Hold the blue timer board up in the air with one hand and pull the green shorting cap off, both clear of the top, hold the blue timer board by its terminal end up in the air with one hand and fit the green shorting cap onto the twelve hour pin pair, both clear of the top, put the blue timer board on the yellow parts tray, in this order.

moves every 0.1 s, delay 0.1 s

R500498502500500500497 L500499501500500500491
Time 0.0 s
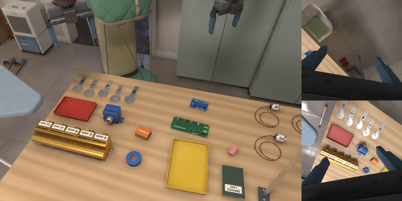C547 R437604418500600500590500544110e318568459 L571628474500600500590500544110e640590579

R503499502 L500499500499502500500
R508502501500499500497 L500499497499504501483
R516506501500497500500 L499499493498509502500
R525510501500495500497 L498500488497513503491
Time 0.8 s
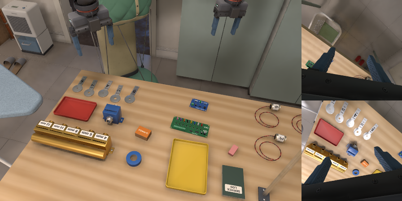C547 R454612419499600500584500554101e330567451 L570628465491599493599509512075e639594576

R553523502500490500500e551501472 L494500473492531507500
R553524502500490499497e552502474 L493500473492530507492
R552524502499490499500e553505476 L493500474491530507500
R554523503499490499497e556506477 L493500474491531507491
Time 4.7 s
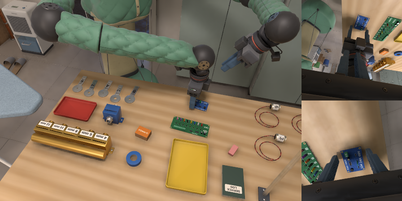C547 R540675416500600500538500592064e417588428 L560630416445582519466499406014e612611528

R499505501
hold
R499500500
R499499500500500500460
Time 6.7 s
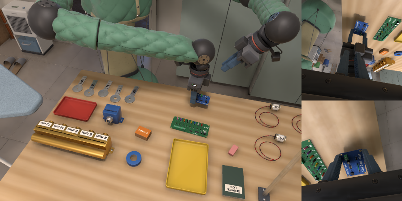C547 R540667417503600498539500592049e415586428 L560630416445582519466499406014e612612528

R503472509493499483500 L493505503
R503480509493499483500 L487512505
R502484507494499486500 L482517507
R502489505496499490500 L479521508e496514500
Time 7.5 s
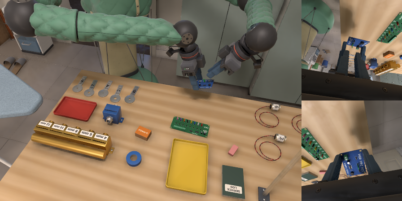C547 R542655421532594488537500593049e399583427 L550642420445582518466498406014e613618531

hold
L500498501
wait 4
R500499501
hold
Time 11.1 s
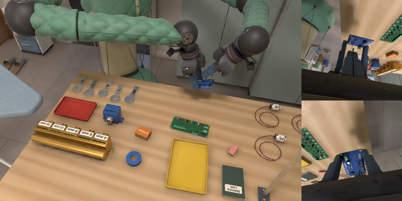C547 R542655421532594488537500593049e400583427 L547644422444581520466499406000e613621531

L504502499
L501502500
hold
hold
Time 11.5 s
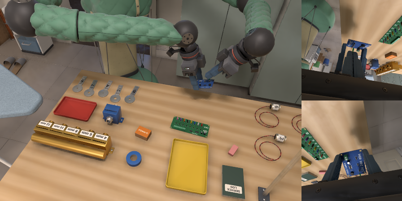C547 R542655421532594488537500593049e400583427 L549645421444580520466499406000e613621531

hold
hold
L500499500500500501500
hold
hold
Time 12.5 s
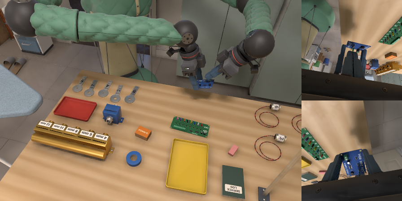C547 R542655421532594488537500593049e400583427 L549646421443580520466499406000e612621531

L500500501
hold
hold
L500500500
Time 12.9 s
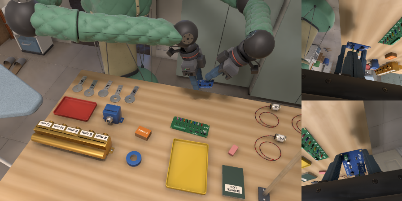C547 R542655421532594488537500593049e400583427 L549646421443580520466499406000e612622531

hold
L500501501
hold
L500500501
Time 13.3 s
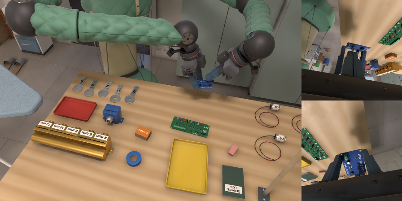C547 R542655421531594488537500593049e400583427 L550646420443580520466499406000e612622531

L500500500
hold
R499498501 L500500501
hold
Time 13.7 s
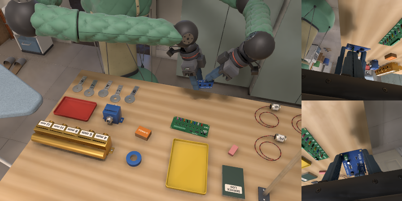C547 R543655421531594488537500593049e400583427 L550647420443580520466499406000e612622531

hold
hold
L500499501500500500514
hold
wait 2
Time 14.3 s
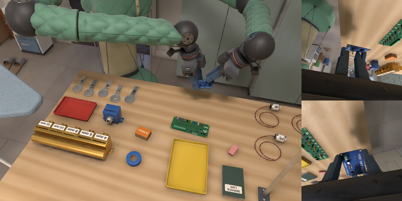C547 R542655421532594488537500593049e400583427 L550647420443580520466499406014e612622531

hold
hold
L500495500
L501491500
L505484499
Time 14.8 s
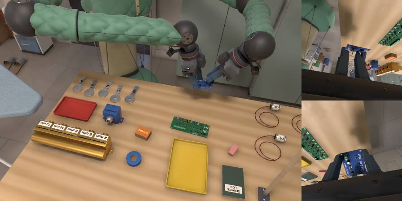C547 R542655421532594488537500593049e400583427 L550647420443580520466499406014e612622531

L509479497
R498498497 L514473495
R497498491500501501500 L517472494e494482489
R494499482501503502500 L518473493e493484489
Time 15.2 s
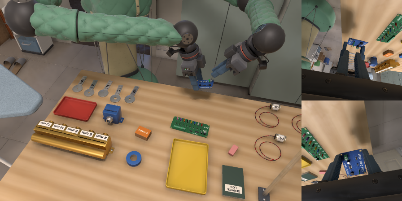C547 R542655420532594488537500593049e399583427 L555638418443580520466499406014e612619530

R492499474502505503500 L515478494e492487489
R489499463503507504500 L510484496e492492490
R487499455504508505500 L506489498e492496490
R485499450504509506500 L502495500
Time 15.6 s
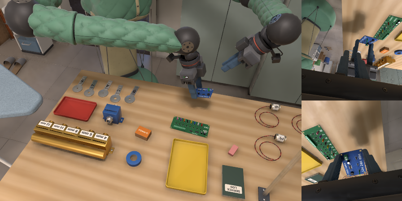C547 R539655407526596489544498590049e400583427 L561630416443580520466499406014e612612528

R484499448504509506500
R484498446504510506500
R483498446504510506500e523505500
R484498446504510506500
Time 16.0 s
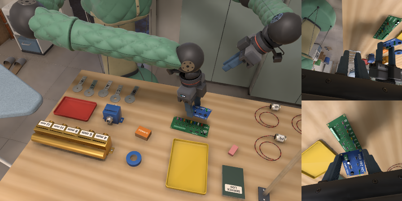C547 R533655385516598493556497583049e403585427 L561630416443580520466499406014e612612528

R484498446503509506500 L500498502
R484499447504509507500
R485500449504509506500
R487507454503509505500
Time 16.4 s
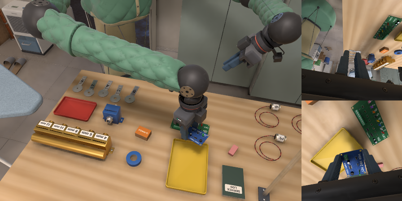C547 R527656362507600498567497575049e412585428 L561630416443580520466499406014e612612528

R489515462502507505500
R493524478 L499498501
R497526492
R498521500499501500500
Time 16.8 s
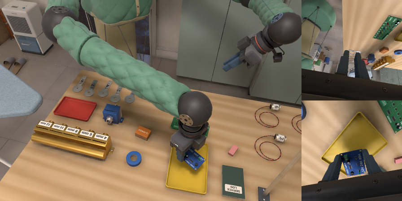C547 R524663349501600501572498569049e424591429 L561630416443580520466499406014e612612528

R499512502
R499504501 L499498501
hold
R500499501
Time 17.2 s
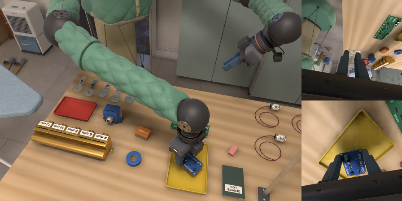C547 R524668349501600501573499568049e424595429 L561629416443580520466499406014e612612528

hold
hold
R499500502
R499503502
R499507501
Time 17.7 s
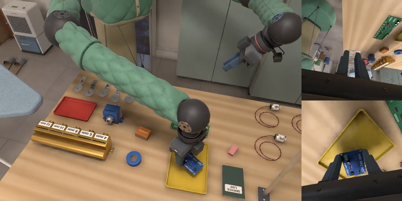C547 R524669349501600501573499568049e424595429 L561630416443580520466499406014e612612528

R499510501500500501500
R499512502
R500512502499500501500
R499509501
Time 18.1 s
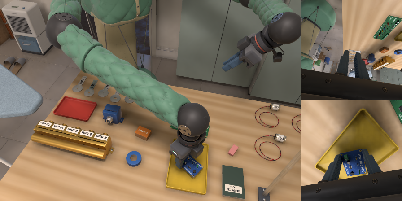C547 R524673349500600501573499568049e425597429 L561630416443580520466499406014e612612528

R500504501
R499501501
hold
hold
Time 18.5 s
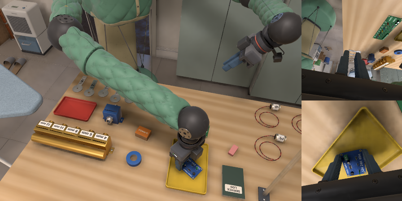C547 R524677349500600500573500568049e426599429 L561629416443580520466499406014e612612528

hold
R499498501500500500510
R499498501500500500509
hold
hold
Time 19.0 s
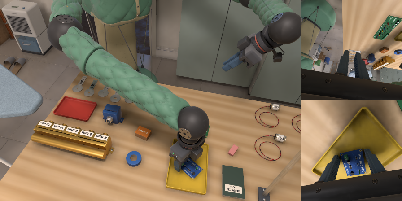C547 R524677349500600500573500568059e426599429 L561630416443580520466499406014e612612528

R499496501
R499493501
R499486501
R499479502
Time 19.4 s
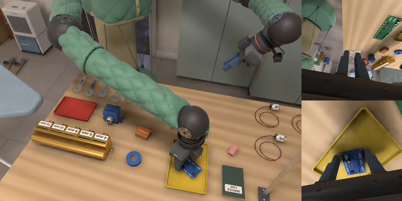C547 R524675349500600500573500568058e426598429 L561630416443580520466499406014e612612528

R499470502
R500464502
R500463501e516488504
R499468501
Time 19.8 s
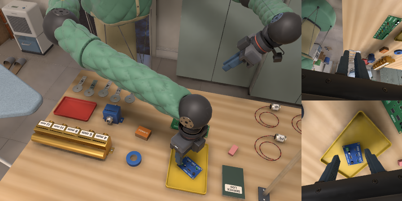C547 R524663349500600500573500568058e424593429 L561629416443580520466499406014e612612528

R499474501
R499483501
R499490501
hold
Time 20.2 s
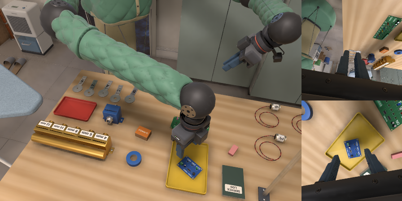C547 R524654349500600500573500568058e424587429 L561630416443580520466499406014e612612528

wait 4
R499498501
hold
hold
R499498502
hold
hold
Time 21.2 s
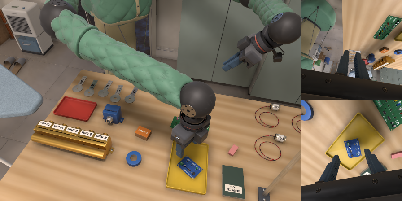C547 R524654349500600500573500568058e424586429 L561630416443580520466499406014e612612528

hold
R499498501
hold
hold
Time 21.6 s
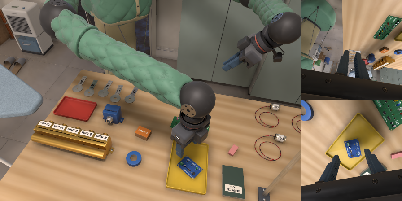C547 R524654349500600500573500568058e424586429 L561630416443580520466499406014e612612528

hold
hold
hold
hold
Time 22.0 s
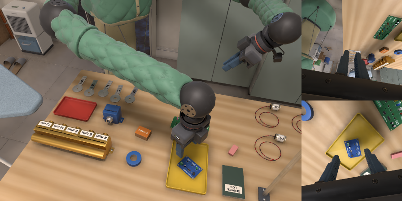C547 R524654349500600500573500568058e424586429 L561630416443580520466499406014e612612528

done
